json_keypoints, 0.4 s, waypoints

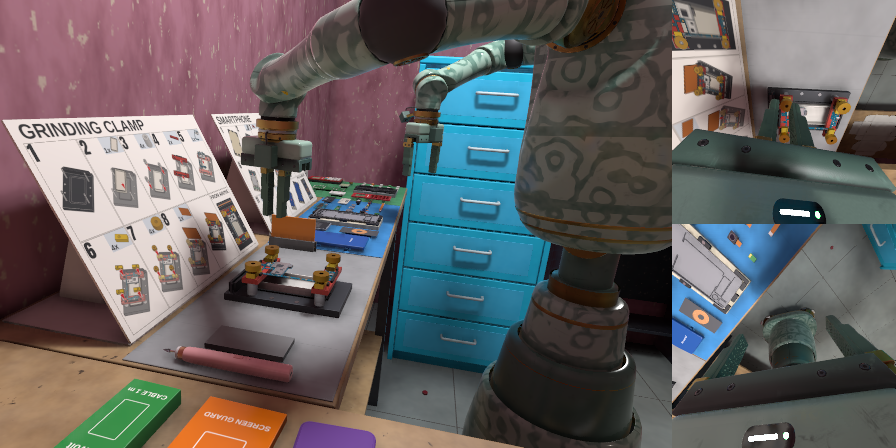R 446 -44 149, 0 0 -100, 0 -100 0, 110. L 381 490 123, 0 0 -100, -92 -38 0, 16. Base. Camera -208 950 310, 67 -70 -27, -71 -70 7
{"right": {"points": [445.9, -43.5, 269.5, 445.8, 21.3, 149.4, 445.8, -108.7, 149.5]}, "left": {"points": [380.7, 489.4, 242.5, 364.0, 483.2, 122.5, 397.1, 496.8, 122.5]}, "base": [0.0, 0.0, 0.000]}

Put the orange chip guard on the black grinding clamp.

{"right": {"points": [445.8, -43.8, 269.3, 445.7, 21.2, 149.3, 445.8, -108.8, 149.3]}, "left": {"points": [414.0, 443.6, 246.5, 404.5, 428.4, 126.5, 423.3, 458.8, 126.5]}}
